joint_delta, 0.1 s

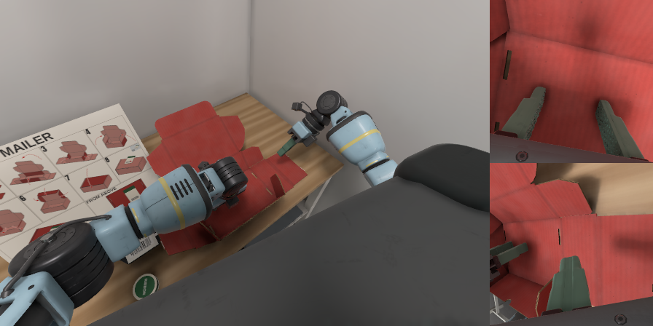R joints 44 34 -5 78 74 -96 -14, 508 -340 87, 9 63 -77, 32 -75 -58, 0. L joints 78 -8 -91 69 46 -82 92, 457 -102 17, 25 5 -97, 19 -98 0, 59. Torso joints 463. Base. Head -25 52. Camera 143 -31 614, 56 -26 -79, -42 -91 0

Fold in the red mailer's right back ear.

R560476476419460557438501 L494496495482498512495501 T499 E500500
